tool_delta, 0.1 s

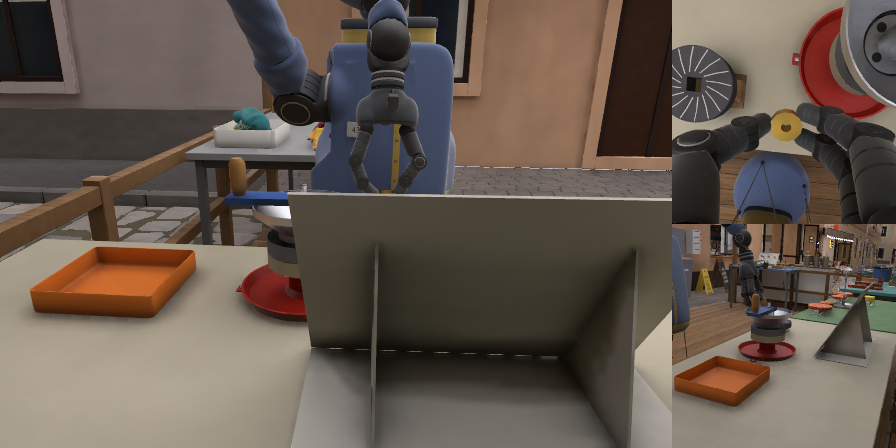R 89 230 864, -2 96 -29, -100 -1 4, 23, tips 0 -24 176, 15 22 178, -15 22 178. Base. Camera 1185, 0 32 95, 100 0 0

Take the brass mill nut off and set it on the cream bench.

R478481531507487477485t500510496i500493498m500492498 B500500500
